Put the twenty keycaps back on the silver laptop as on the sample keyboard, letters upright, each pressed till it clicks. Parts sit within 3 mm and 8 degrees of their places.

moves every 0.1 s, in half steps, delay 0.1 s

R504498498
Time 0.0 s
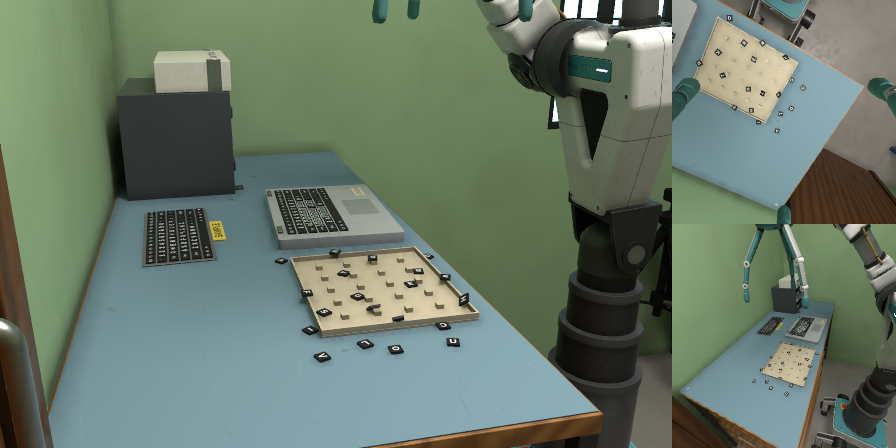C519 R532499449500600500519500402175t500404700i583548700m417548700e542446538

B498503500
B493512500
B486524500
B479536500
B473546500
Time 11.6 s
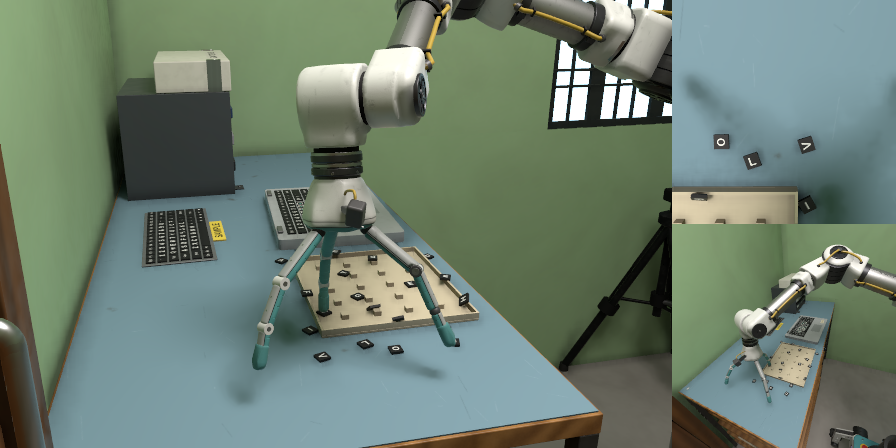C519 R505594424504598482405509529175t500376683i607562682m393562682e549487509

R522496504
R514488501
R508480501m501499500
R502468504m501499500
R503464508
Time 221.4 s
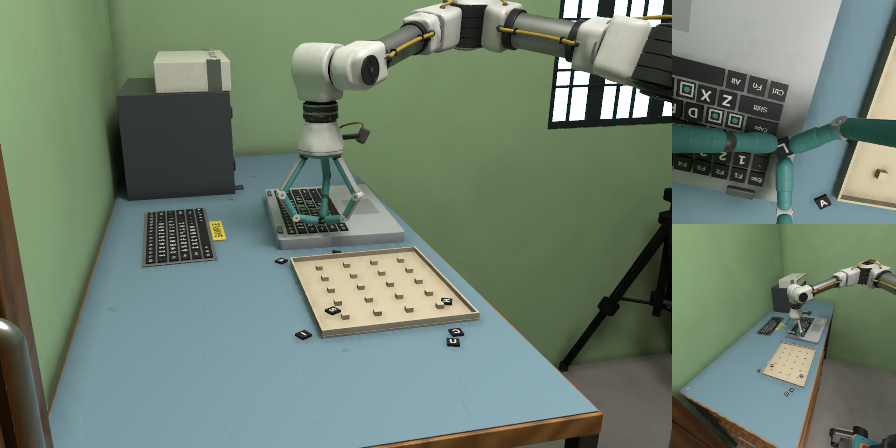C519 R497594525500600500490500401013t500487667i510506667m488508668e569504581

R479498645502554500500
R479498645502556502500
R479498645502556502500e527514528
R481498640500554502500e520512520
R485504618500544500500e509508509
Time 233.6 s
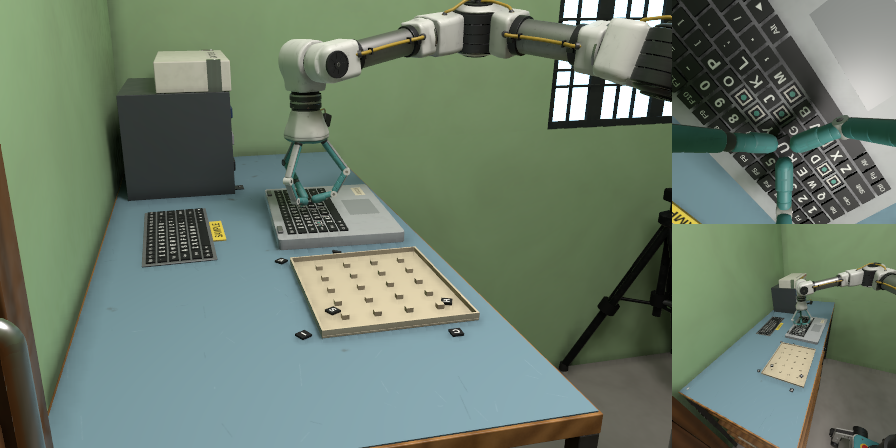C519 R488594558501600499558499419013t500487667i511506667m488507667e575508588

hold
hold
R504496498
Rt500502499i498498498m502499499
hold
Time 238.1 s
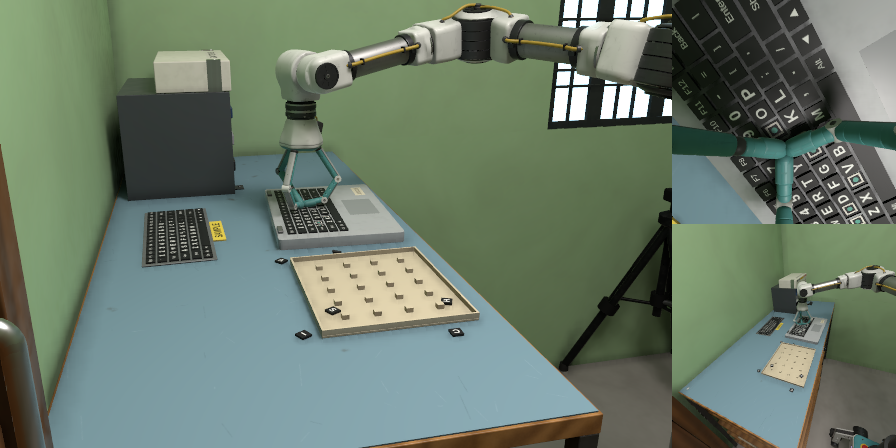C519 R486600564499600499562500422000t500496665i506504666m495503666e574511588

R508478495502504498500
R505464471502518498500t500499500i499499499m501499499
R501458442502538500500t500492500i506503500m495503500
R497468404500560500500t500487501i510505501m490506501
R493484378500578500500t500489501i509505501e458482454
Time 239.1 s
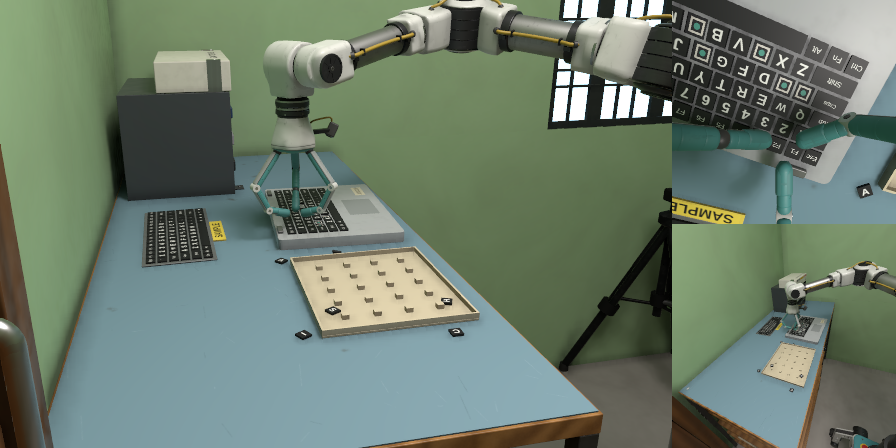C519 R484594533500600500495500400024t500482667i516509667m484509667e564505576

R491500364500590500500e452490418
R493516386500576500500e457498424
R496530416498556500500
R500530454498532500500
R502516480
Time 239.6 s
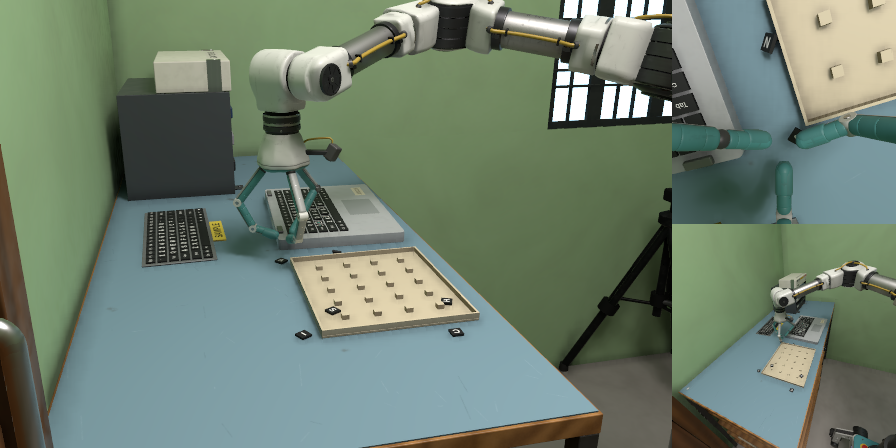C519 R482596507501600500439501421024t500482667i516509667m484509667e554503559

R502502496500504502500
hold
hold
R496512502
R490526503
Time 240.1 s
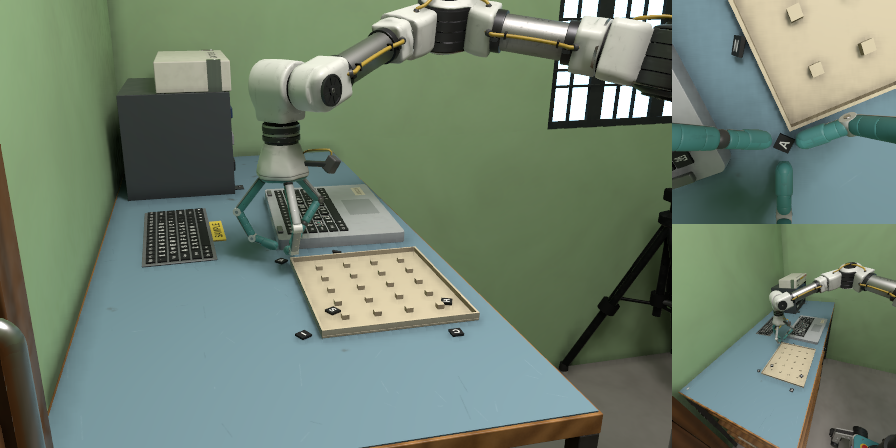C519 R481599504500600500434500425024t500482667i516509667m484509667e554504558

R490532503
R494526501
hold
hold
R504500500
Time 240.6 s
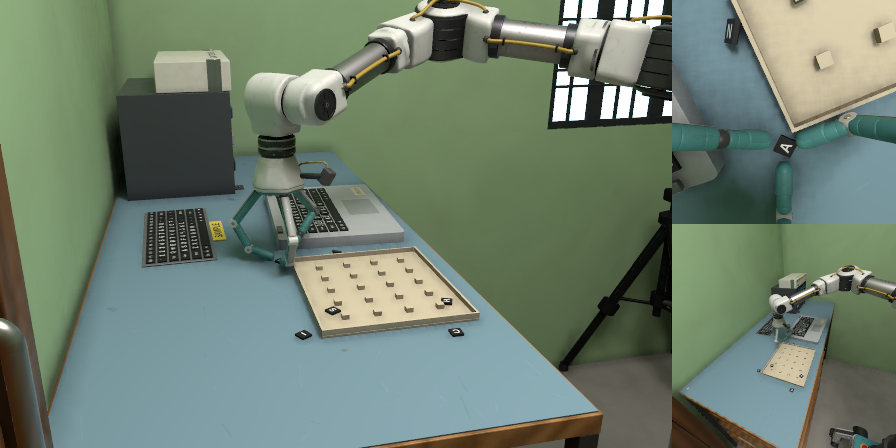C519 R479604505500600500434500425024t500482667i516509667m484509667e553507557

Rt500503500i498499500m502499500
Rt500505500i496498500m504498500
Rt500505500i496498500m504498500
Rt500505500i496497500m504497500
Rt500505500i500500499m499500500
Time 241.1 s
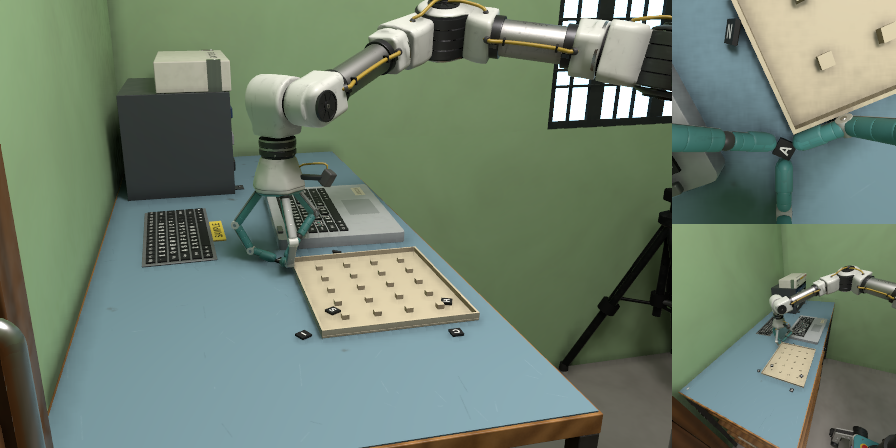C519 R480604505500600500434500425016t500487667i513508668m487508668e553507557

Rt500505500i500500499m500501499
R502498498t500501499i496498498m504499498
Rt500501498i494497498m506497497
Rm506496497
hold
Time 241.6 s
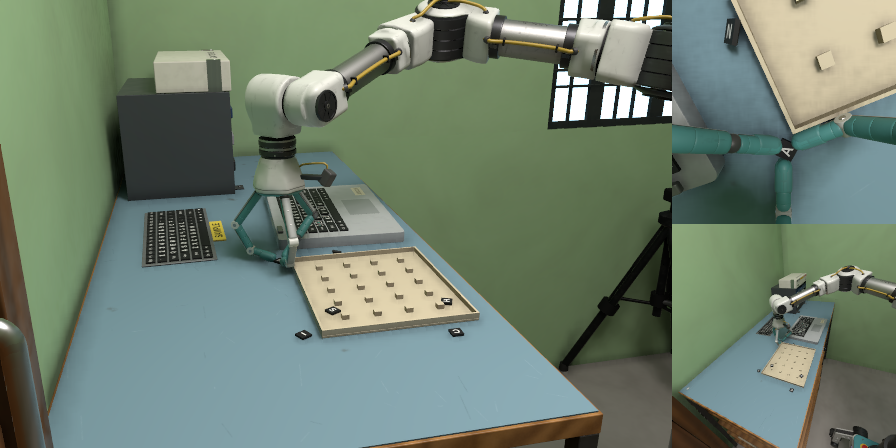C519 R480604505500600500434500425013t500491666i513506667m487507667e553507557

hold
hold
hold
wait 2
R502488500
R504474502498498500500
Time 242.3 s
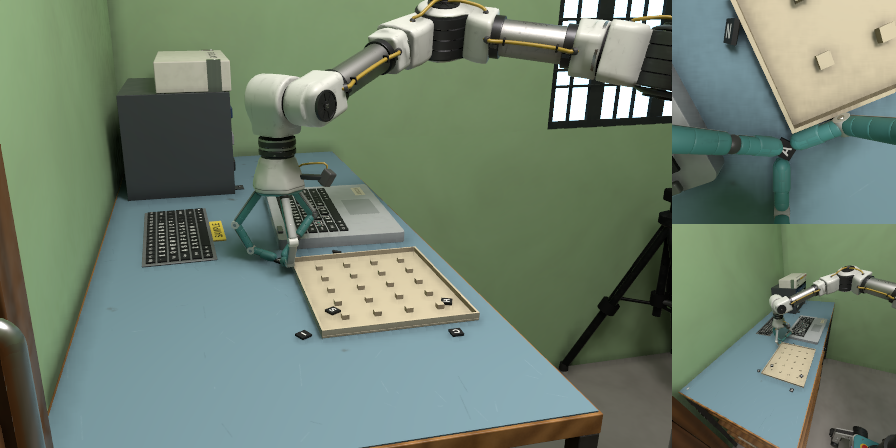C519 R479604505500600500434500425012t500492665i513506667m486506667e553507557

R507460511498478500500e509482513
R514452521500452500500
R519452536500422500500i494498497m506499498
R524458546500400500500
R527472552500388500500e527500548
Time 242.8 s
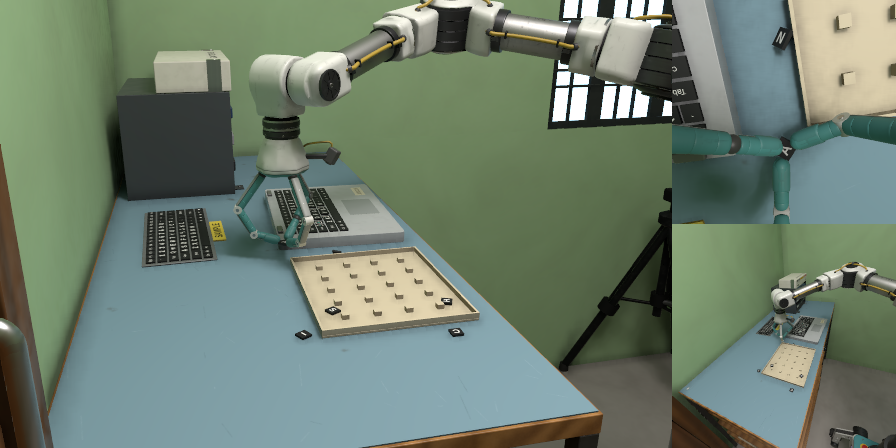C519 R482597509500600499460500408012t500492666i513506668m486505667e555504561

R529486554500384500500
R529494552500384500500
R529498552500384500500
R527498554502384500500e530508543
R529498554502384500500e532506543
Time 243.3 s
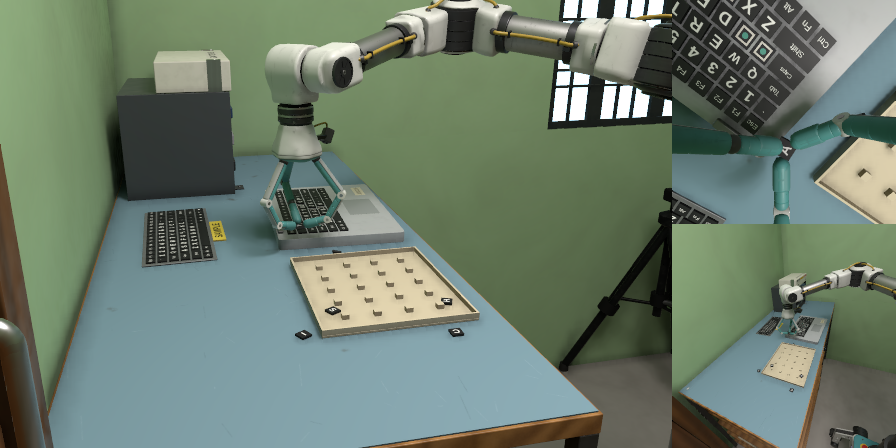C519 R487594521500600499543499410012t500492666i513505668m487505668e561505572

R527494552500384500500e532506541
R529498552500384500500e532512541
R527496554500384500500e534512541
R527498552500388500500e534514539
R524506542500406500500e525516530
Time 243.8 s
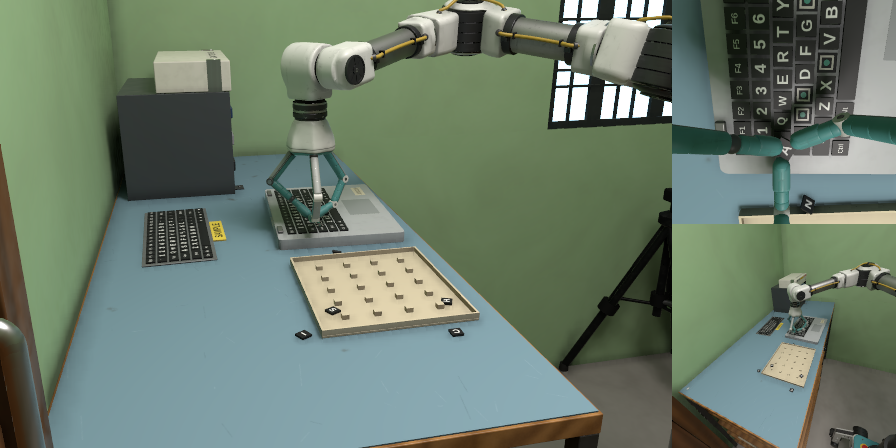C519 R493594533500600500597500474012t500492666i513505668m487505668e569507581

R519516530500430500500e518512520
R512514517502458500500m506499497e511508511
R507506505
R504500500
R502500498500500500500i494499497
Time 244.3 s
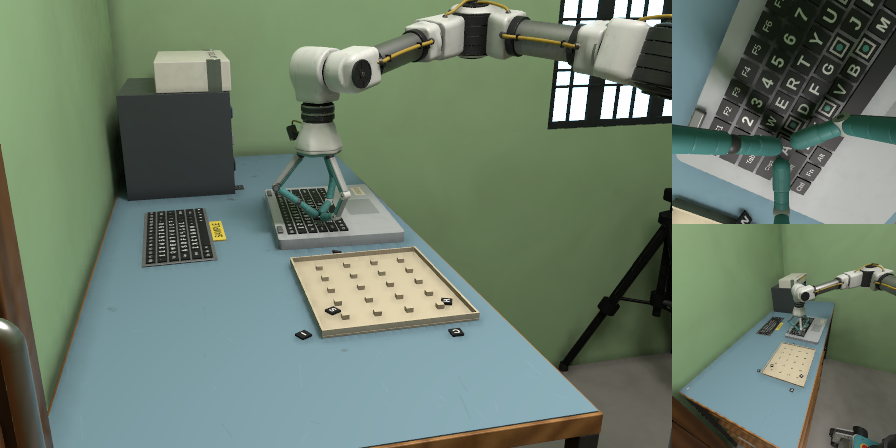C519 R495597538500600500599499515012t500492666i513505668m487505667e573508586

hold
hold
R502502496498496502500
R501508494498494502500
R502512496498494502500
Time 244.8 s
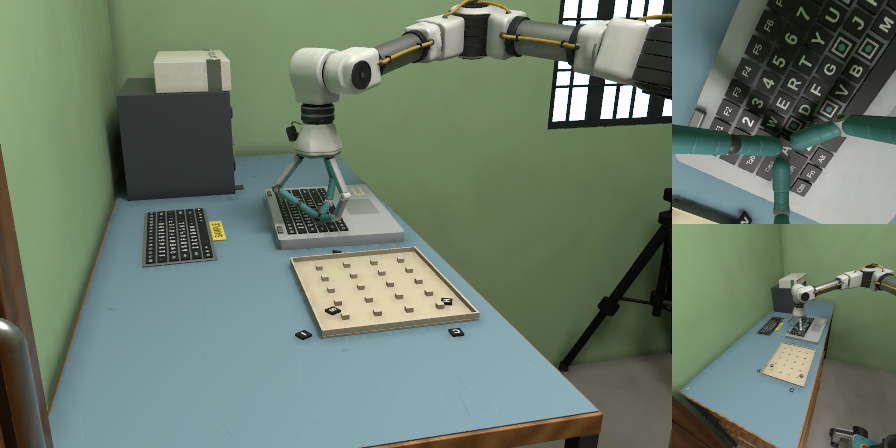C519 R495597538500600500599500516012t500492666i513505667m487505667e573509586

R502510496i495499498m505499498
R502506498500498500500i498500500m502500500
Rt500499500i501500500m499500500
Rt500498500i501501500m499501500
Rt500497500i502501500m498501500
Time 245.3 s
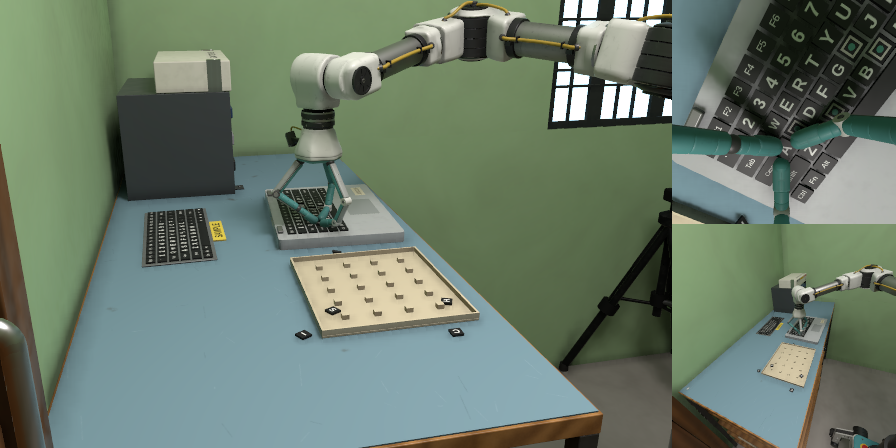C519 R495599538500600499598500518012t500491666i513506668m486505667e573510586

Rt500497500i503502500m497502500
Ri504502500m496502500
hold
R502496498t500499500m497501501
R504490498m498501501
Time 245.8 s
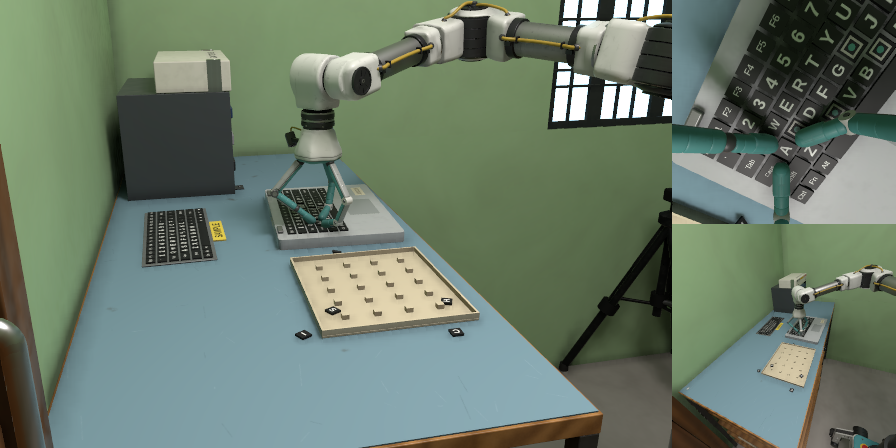C519 R495599538500600499598500518020t500488666i517508667m483507667e573510586

R504484498i501501501
R504484500t500498500i499500500m501500500
Rt500497501i498500500m503500500
Ri497500500m504500500
Rt500498501i498500500
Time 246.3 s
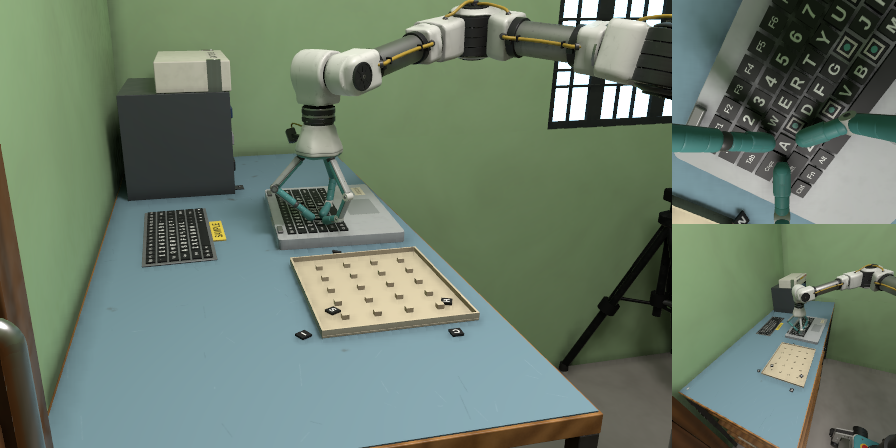C519 R495597538500600499598500518022t500485666i516508668m483508667e573509586

Rt500499501
Rt500502501i498499500m502499500
Rt500504500i495498500m505498500
Rt500505500
Rt500505500i496497500m504498500
R504500498t500505500i496497500m504497500
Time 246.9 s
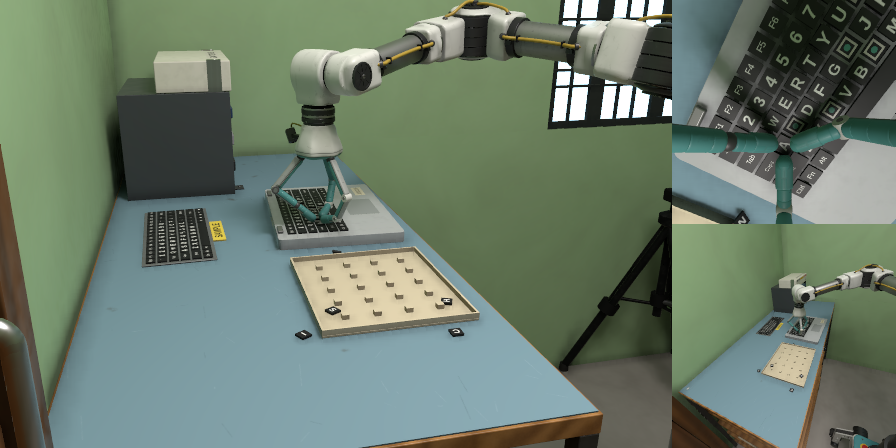C519 R495597538500600499598500518011t500488667i510506668m490506667e573509586

R504506498t500505500i496497500m504497500
R504510498t500505500i495498500m504498500
R502514500t500505500i495498500m504498500
R502514502t500501499i498499499m502499499
R504520502t500503498i495497497m505497497
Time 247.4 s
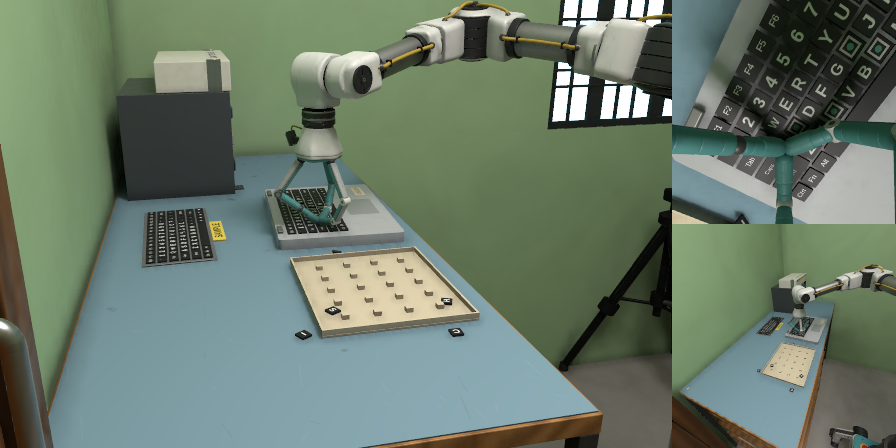C519 R495599538499600499598501518000t500495667i505504668m494504668e573510586

R504524504t500504498i495496497m506496497
R504522504
hold
R506520503
hold
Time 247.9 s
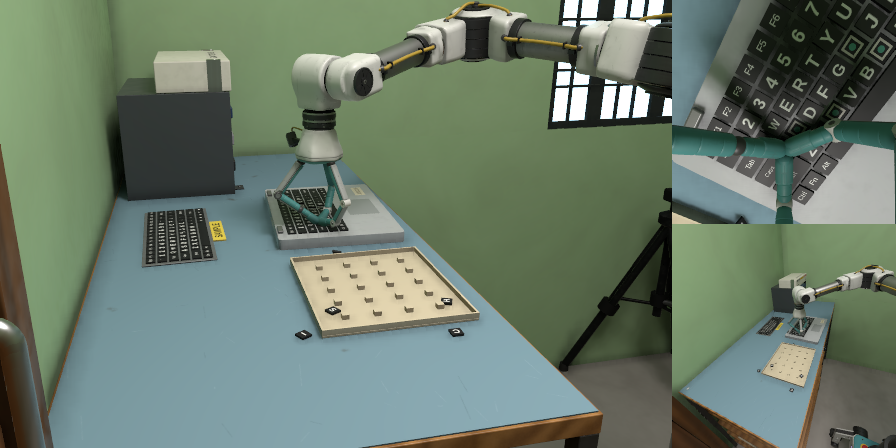C519 R495599538499600499598501519000t500496665i505503666m494504666e573510586

hold
R506498503
R506478497502504498500
R505466471502520498500t500499500i499500499m502499499e491482489
R504458433500538500500t500492500i505504499m495503499e475478472
R504468389500562500500t500488501i510506500m490506500e457474450
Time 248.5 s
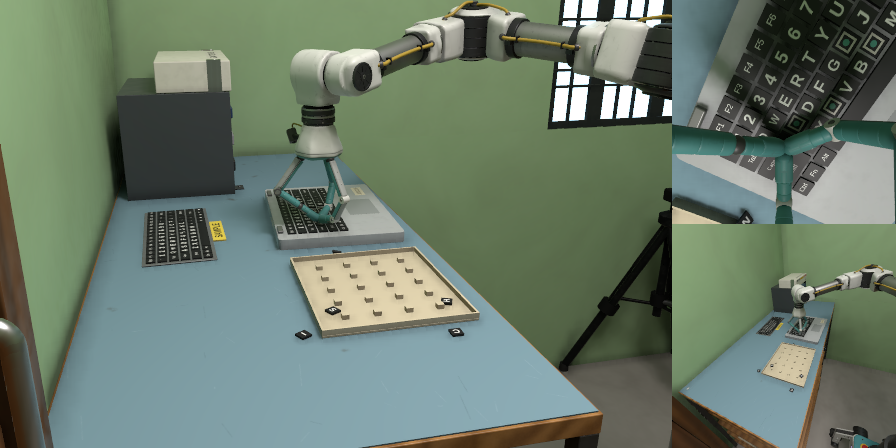C519 R495598537500600500599500515000t500495667i506503667m495503667e573510586

R501480359500580500500t500489501m490506501e443478431
R499492343502592500500e436480416
R501496339500596500500i502501500m498501500e433488406
R499498337500596500500e436492399
R501496339500596500500e442490395
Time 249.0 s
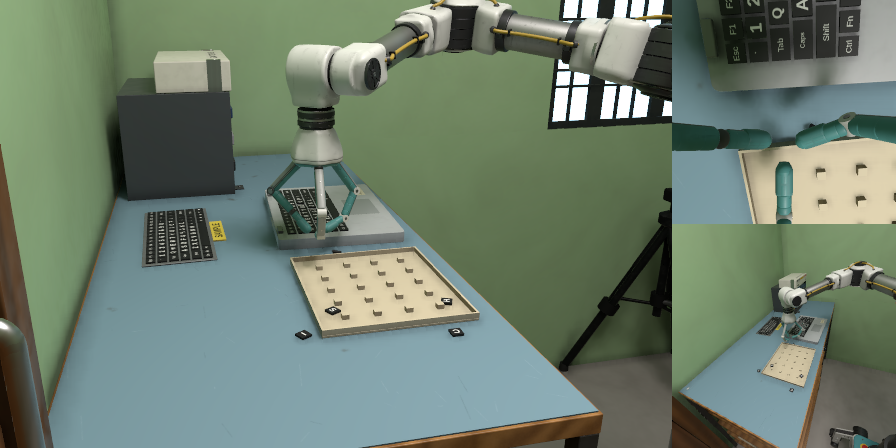C519 R495594506500600500588500453024t500481667i516509667m484509667e561504571

R501498339500596500500e445492387
R499498341500596500500e451492380
R499498339498596500500e456494374
R499498341498596502500
R501498339498596502500
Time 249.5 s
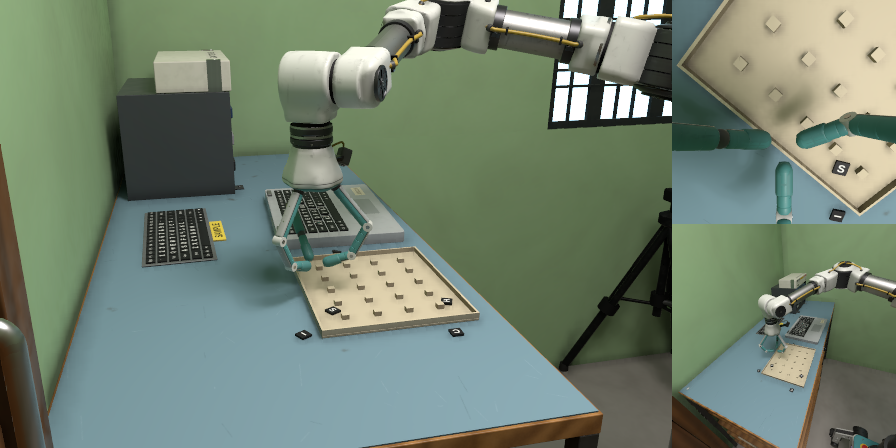C519 R494594471501600500536500407024t500481667i516509667m484509667e549502546

R500500345500592500500e479506363
R502518371500578500500e485516379
R501534403500558500500e491526408
R503534447498534502500e493524448
hold
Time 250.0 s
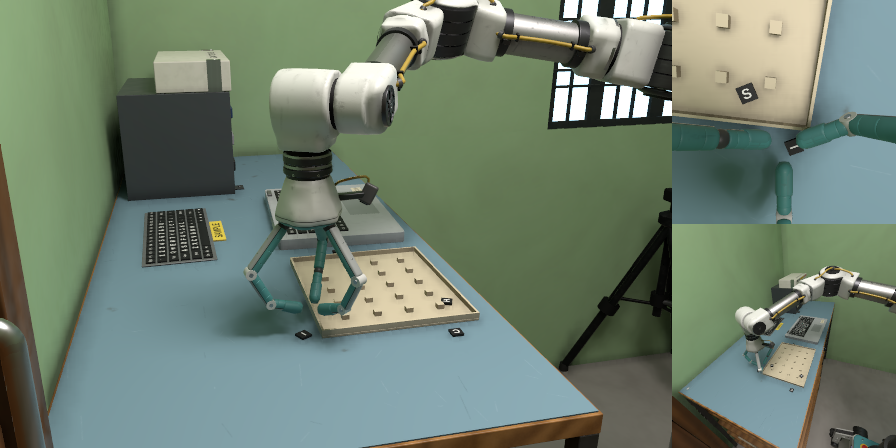C519 R494597444501600501482501402024t500481667i516509667m484509667e545503518

R502502496
hold
R502498500500500500500
hold
hold
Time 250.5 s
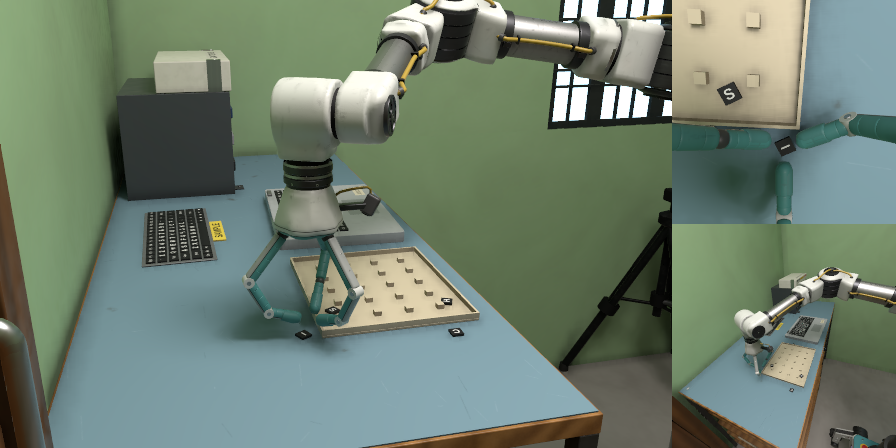C519 R494599442500600500475500403024t500481667i516509667m484509667e545504516

R494512497500504500500
R485526493500506500500
R487532493500506500500
R493524495
R500512498
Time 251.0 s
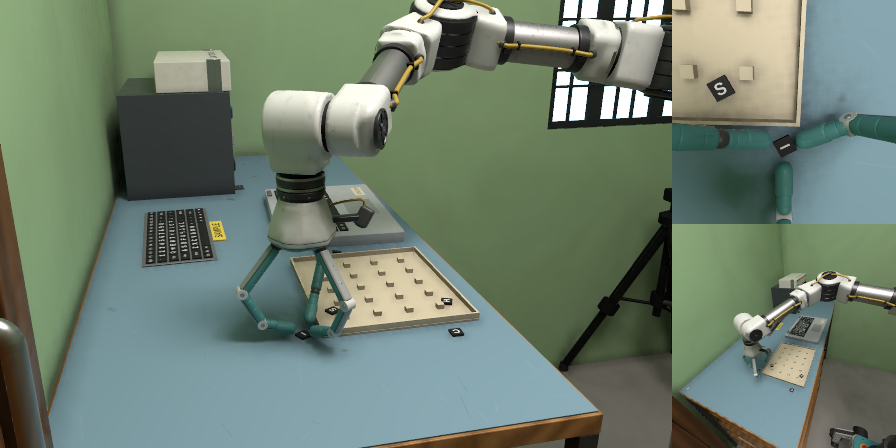C519 R492603441501600500472500404024t500481667i516509667m484509667e544507514

R502504500
hold
Rt500503500i498499500m502499500
Rt500505500i496498500m504497500
Rt500505500i496498500
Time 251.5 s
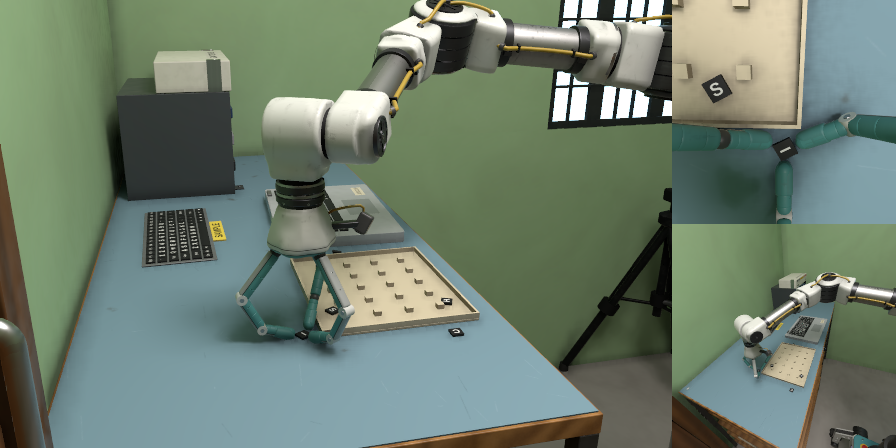C519 R492605441500600500472500404021t500483667i515508667m485509667e544508514

Rt500505500i496498500m504498500
Rt500499500i496498500m500501500
Rt500501499i499499499m501499499
Rt500503498i497498498m504497497
hold
hold
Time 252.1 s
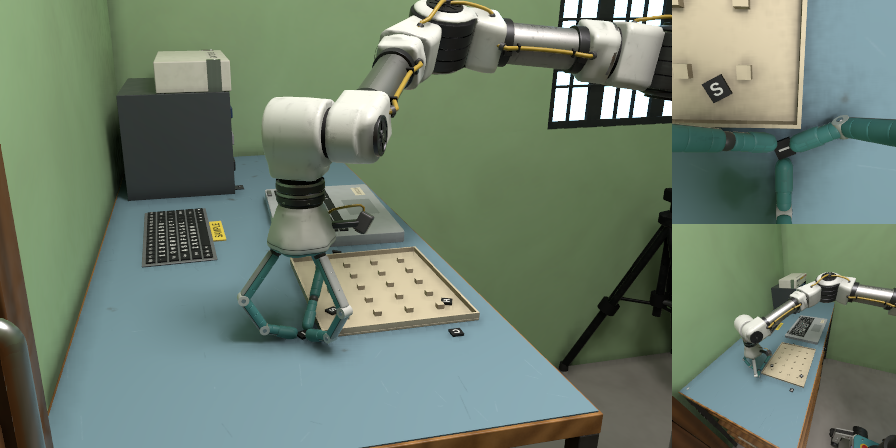C519 R492604441500600500472500404014t500487667i511506667m487507667e544508514

hold
R502488498
R502474504500502500500
R501458528500514500500
R500450560500528500500m503498499e505466554
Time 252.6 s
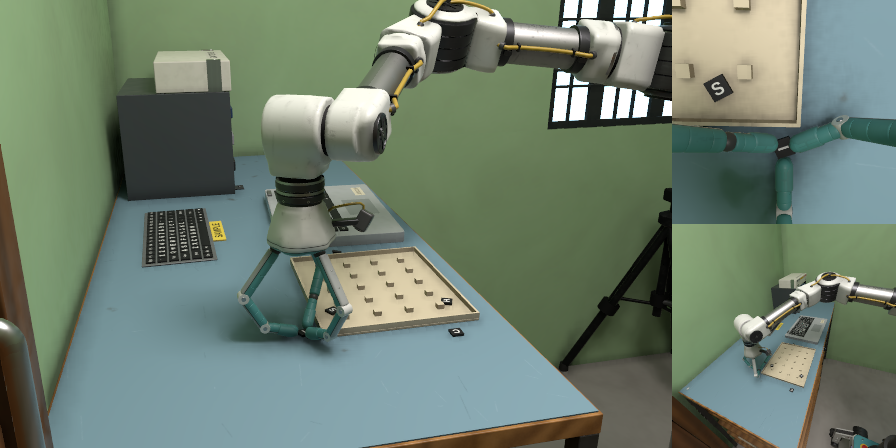C519 R492603441500600500472500404013t500487667i511506667m488507667e544508514

R497452601500544500500e510460587
R496458627500556500500e516462607
R495472641500564500500e519476613
R495486645502566500500e524482610
R495494645502566498500t500503499e528488604
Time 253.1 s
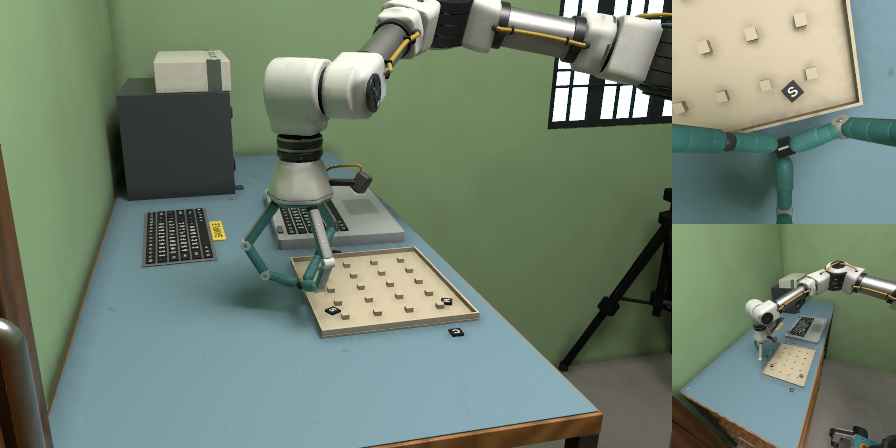C519 R490594462500600499443499418013t500487667i511506667m488507667e547499533

R495498645502566498500t500503498e531492600
R493496645500566500500i498498498e536500601
R495496645500566500500e537500593
R495498645500566500500e541506591
R495500645502566500500i497498499m503497499e542504580
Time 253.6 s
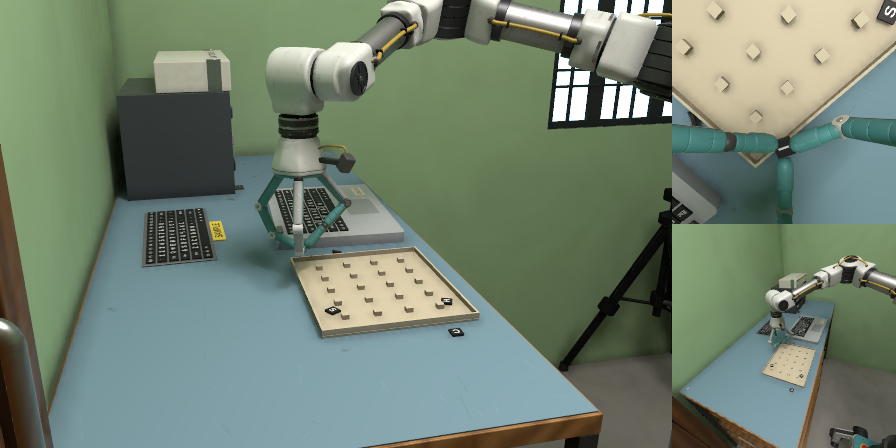C519 R489594493500600499411499455013t500487667i511506667m488507667e554497556

R495498645502566500500t500504498e541508576
R497498645502566500500m503497498e543508570
R495496645502566500500e540512565
R493496645502566500500m503496498e544512560
R493496645502566500500i497497498e541520556
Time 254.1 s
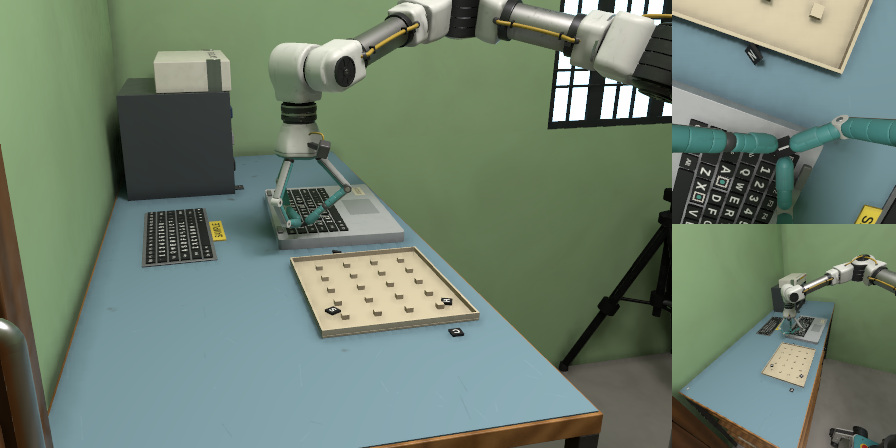C519 R487594525500600499400500503013t500487667i511506667m488507668e564498573

R495498645502566500500e539532555
R495498645502566500500
R495500641500564500500
R497506617502554500500
R498512587502540502500
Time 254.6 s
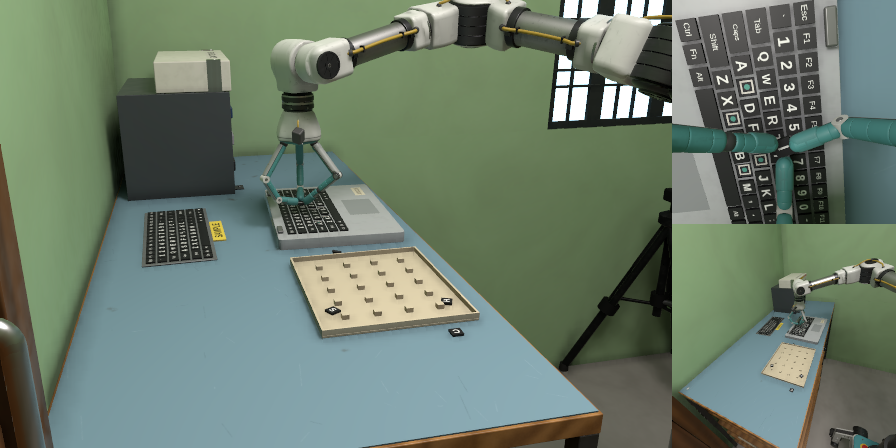C519 R485594557500600500414500550013t500487667i511506667m488507668e572503585

R500514546502522500500
hold
hold
R502496498500500502500
hold
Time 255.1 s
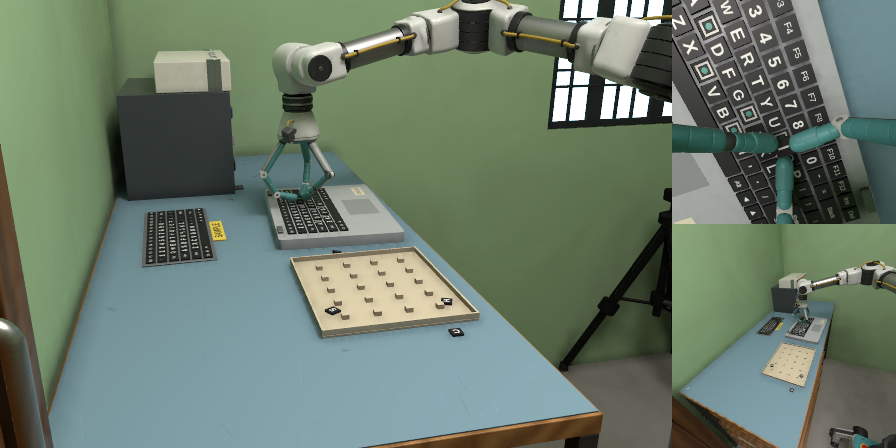C519 R485597569500600500424500565013t500487667i511506667m488507668e574506587

hold
R504502498500498500500
R506508495500496500500
R506512495
R506510497t500503498i498498498m502497498
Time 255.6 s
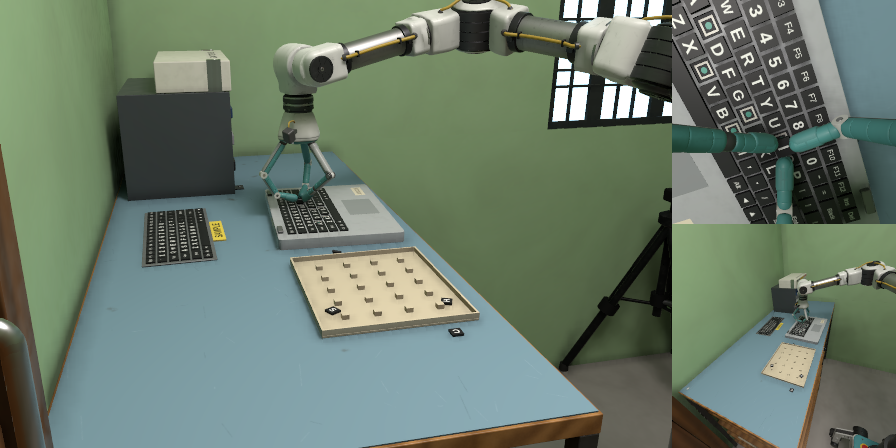C519 R485597569500600500424500565013t500487667i511506667m488507668e574506587

Rt500501500i499499500m501499500
Rt500499500i501500500m499500500
Ri501501500m499501500
Rt500498500i502501500m498501500
Rt500497500i503502500m498501500
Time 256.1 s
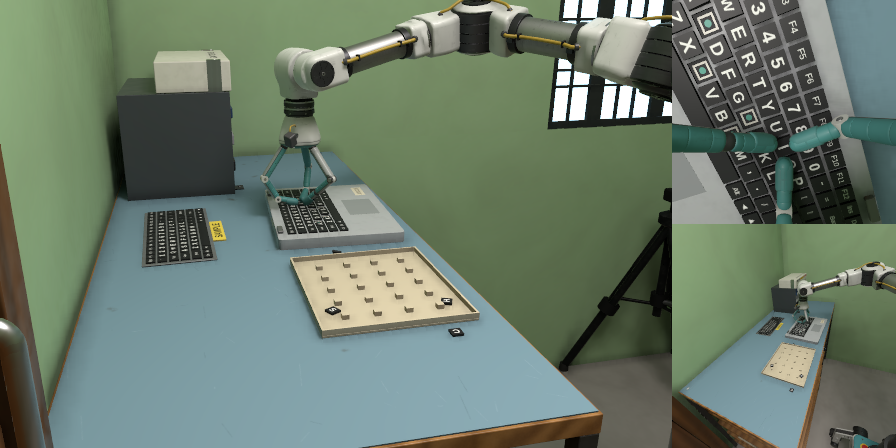C519 R485599569500600500423500564014t500486667i511506667m488507668e575507587

Rm498501500
Rt500499501
R502496498t500499501
R504490498e495492494
R504484498e498492496
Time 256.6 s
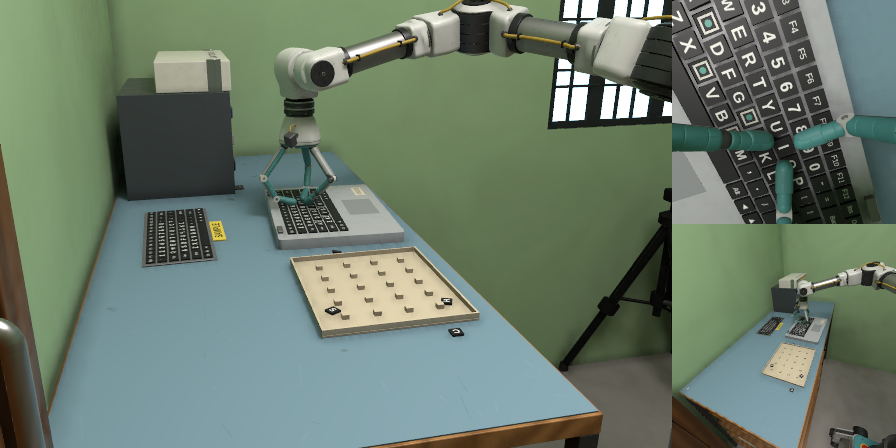C519 R485599569500600500423500564021t500483667i514508667m485509668e575507587

R504484498
hold
hold
hold
hold
hold
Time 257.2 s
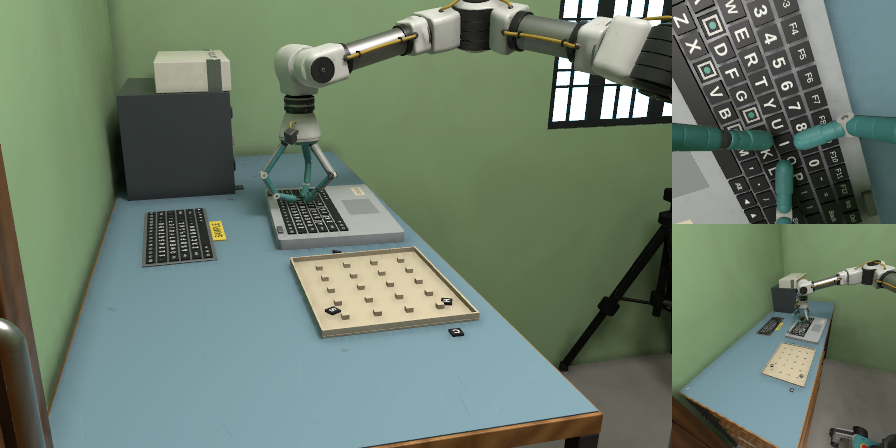C519 R485597568500600500423500564021t500483668i514508667m485509668e575505587

Rt500503500i498499501m503498500
R504498500t500505500i496498501m505497500
Rt500505500i496498500
R504502500t500505500i495498500m505497500
R504506498t500505500i495498500m505497500
R504510498t500505500i496497500m505497500
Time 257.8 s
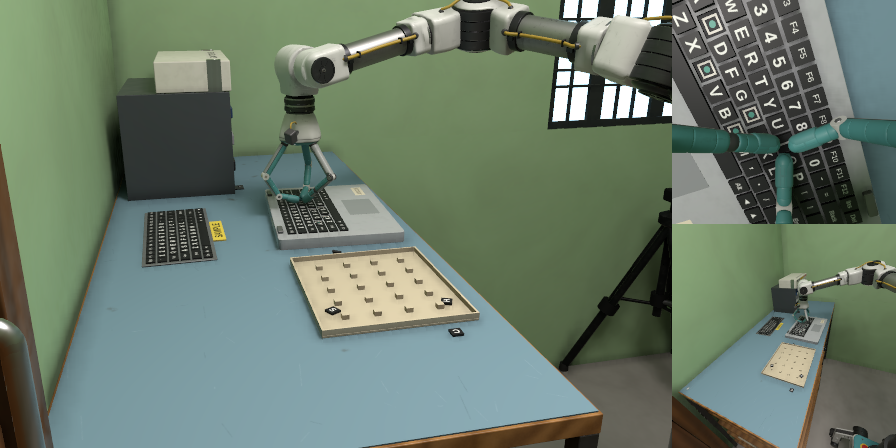C519 R485598569500600500423500564007t500490668i509505668m492505668e575505587

R504512500t500505500i496497500m505497500
R504514500t500502500i499499500m501499500
R506518501t500503499i496498498m504498498
R506524501t500504497i494497496m506496496
Rt500504498
